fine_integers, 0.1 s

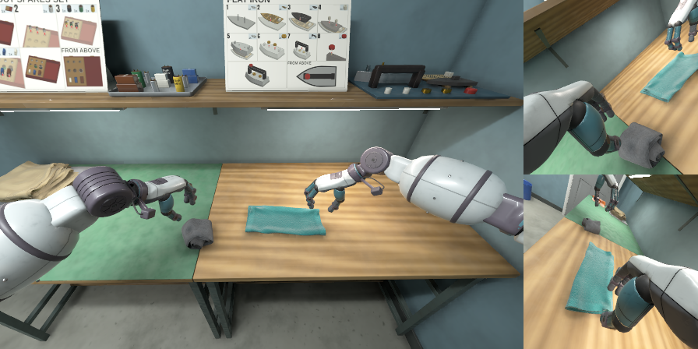R 748 -227 859, 3 5 -100, 31 95 6, 50, tips 21 23 153, 30 93 155, 6 93 154. L 671 256 927, 18 -7 -98, -91 37 -19, 44, tips 22 -26 153, 30 -90 154, 6 -91 154. Base. Head 0 37. Camera 224 0 1403, 80 0 -60, 0 -100 0
74756,-22683,85851,4933,30809,910,4971,2116,2303,15284,3002,9319,15466,580,9308,15434,67137,25577,92716,-16824,25118,-2381,4436,2153,-2575,15324,2998,-9045,15439,565,-9057,15435,0,0,0,3,6477

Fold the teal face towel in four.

74501,-22663,85511,2663,31184,1010,5004,2127,2277,15285,2997,9304,15453,582,9315,15429,66071,29011,92717,-16491,25304,-2601,4463,2164,-2548,15326,2995,-9051,15437,568,-9054,15427,-1,-8,0,-3,6476
